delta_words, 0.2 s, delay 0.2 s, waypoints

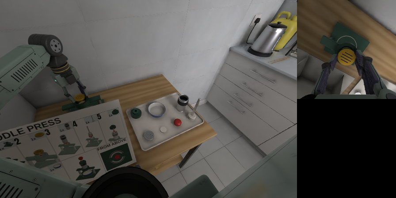R -352 412 413, 0 100 0, 57 0 82, 51. Base. Head -26 47. Camera 576, 0 73 69, 100 0 0

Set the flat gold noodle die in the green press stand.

R left 1 down 8 tipaway 1 close 10 B500500500 E501500
